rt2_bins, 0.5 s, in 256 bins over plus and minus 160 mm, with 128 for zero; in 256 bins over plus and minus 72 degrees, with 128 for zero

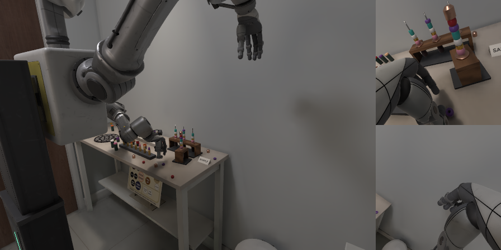R 499 -455 1337, 0 0 -100, 100 0 0, 104, tips 9 -10 133, 25 112 135, 7 113 135, -11 113 131. L 449 -40 848, 7 -16 -98, -92 -39 -1, 12, tips 16 -30 122, 18 -71 123, 7 -47 80, -11 -43 71. Base. Camera -230 -766 1298, 75 60 -27, 62 -78 -2

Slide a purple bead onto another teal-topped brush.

0 128 128 128 128 128 128 0 128 128 128 128 128 128 128 128 128 128 128 128 118 128 114 128 128 129 224 128 128 128 128 128 128 128 128 128 128 128 128 128 128 128
